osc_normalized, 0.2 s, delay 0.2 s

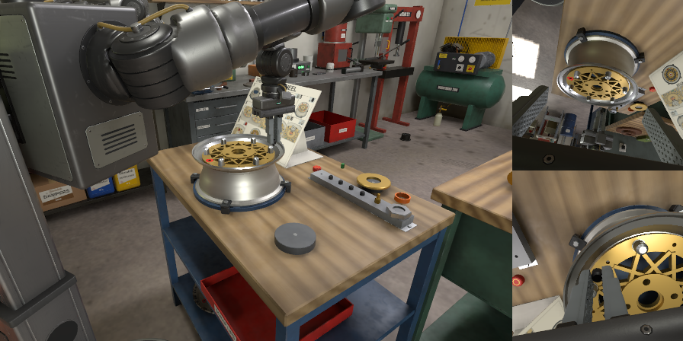R 468 -282 183, 1 0 -100, -84 54 -1, 12. L 535 110 307, -21 -60 -77, 94 -33 0, 110. Base. Camera -295 -621 477, 80 42 -43, 46 -89 -1

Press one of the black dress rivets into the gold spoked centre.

[-0.185, 0.124, -0.054, -0.001, 0.005, -0.019, 1.00, 0.000, 0.000, 0.000, 0.000, 0.000, 0.000, -1.00, 0.000, 0.000, 0.000]
